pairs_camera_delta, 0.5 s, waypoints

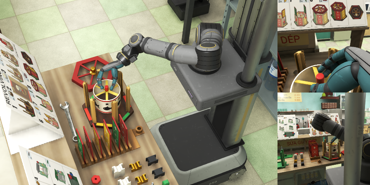R -128 -22 1739, -12 99 10, -99 -12 3, 24, tips 12 21 105, 17 58 105, 3 57 105. Base. Camera 1507, 1 -62 -78

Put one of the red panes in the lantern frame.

position x=-22 y=+4 z=-61 rotation rx=+1.8 ry=-5.4 rz=-5.3 grip=-22 thumb thumb_x=+2 thumb_y=+18 thumb_z=-5 index index_x=+0 index_y=-12 index_z=-3 middle middle_x=+1 middle_y=-7 middle_z=-2 | base forward=+0 left=+0 turn_left=+0.0
